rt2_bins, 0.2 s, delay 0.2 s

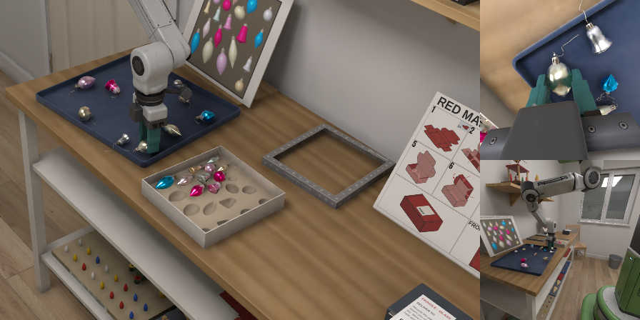R 609 -72 31, 0 0 -100, 20 98 0, 34. Base. Camera -292 -1285 1087, 57 57 -59, 75 -66 9

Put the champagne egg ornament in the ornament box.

0 127 128 152 128 128 130 169 128 128 128
